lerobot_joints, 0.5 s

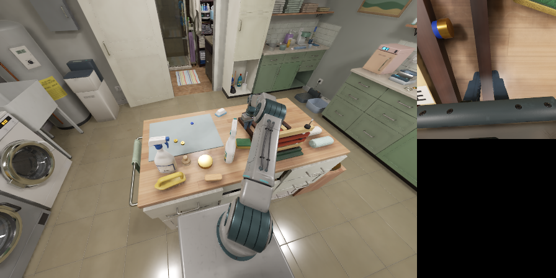R joints 35 65 15 57 -16 60 -27, 655 -324 25, -1 0 -100, -10 99 0, 19. Torso joints 596. Base. Head -14 48. Camera 0 131 726, 65 -16 -74, -24 -97 0
{"j1.pos": 35.2, "j2.pos": 65.2, "j3.pos": 14.8, "j4.pos": 56.5, "j5.pos": -15.8, "j6.pos": 60.4, "j7.pos": -26.7, "grip.pos": 17, "t1.pos": 595.9, "forward.pos": 0.0, "left.pos": 0.0, "turn_left.pos": 0.0, "pan.pos": -14.0, "tilt.pos": 48.0}

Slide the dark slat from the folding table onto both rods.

{"j1.pos": 36.5, "j2.pos": 58.2, "j3.pos": 15.1, "j4.pos": 59.1, "j5.pos": -14.2, "j6.pos": 64.6, "j7.pos": -15.9, "grip.pos": 8, "t1.pos": 595.8, "forward.pos": 0.0, "left.pos": 0.0, "turn_left.pos": 0.0, "pan.pos": -14.1, "tilt.pos": 48.0}
